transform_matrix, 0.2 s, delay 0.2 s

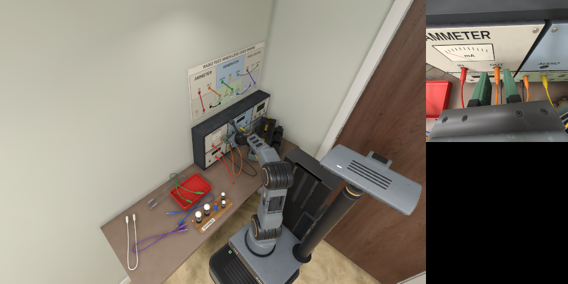R -101 -480 216, 12 -82 -56, -97 -22 12, 25. Base. Camera 522 194 1039, -45 -58 -68, -80 60 1
matrix: 0.218 -0.969 0.120 -0.101 -0.524 -0.220 -0.823 -0.480 0.824 0.116 -0.555 0.216; gripper: 0.025
base: 0.000 0.000 0.000

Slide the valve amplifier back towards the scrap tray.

matrix: 0.597 -0.780 0.190 -0.106 -0.386 -0.486 -0.784 -0.458 0.703 0.394 -0.592 0.222
